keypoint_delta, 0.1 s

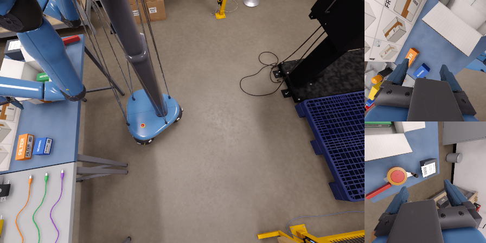R -971 528 819, -54 84 -6, -82 -54 -17, 94. L -844 626 287, -30 95 -6, 79 28 55, 83. Base. Camera 1692, -3 94 33, 100 4 0

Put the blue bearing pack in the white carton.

R500500500 L510501445515502468494499509 B500500500
